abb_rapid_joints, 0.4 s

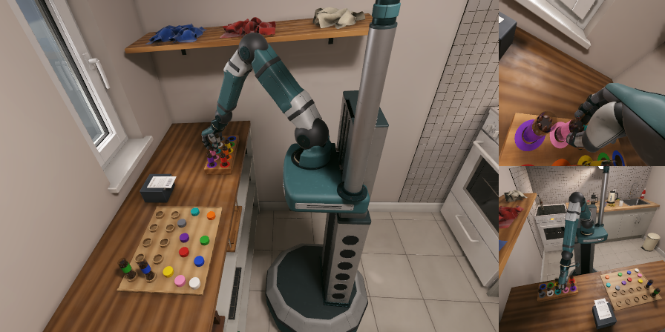R joints 31 35 117 -9 0, 527 -267 104, 0 0 -100, 85 -52 0, 28, tips 15 24 125, 22 67 126, 3 66 126. Torso joints 727. Base. Camera 118 817 870, 16 -76 -62, -99 -13 -10
MoveAbsJ [31.4,34.8,117.2,-9.1,0.2], vmax, fine, tool0;
g_MoveTo 27.7;
Set_thumb [14.8,23.8,124.7];
Set_index [21.7,67.1,125.8];
Set_middle [3.5,65.8,126.0];
Set_torso [726.7];
Set_base [0.0,0.0,0.0];

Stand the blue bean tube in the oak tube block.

MoveAbsJ [31.4,34.6,117.2,-9.0,0.2], vmax, fine, tool0;
g_MoveTo 37.5;
Set_thumb [14.7,19.7,124.3];
Set_index [20.7,73.5,124.9];
Set_middle [4.4,73.3,125.5];
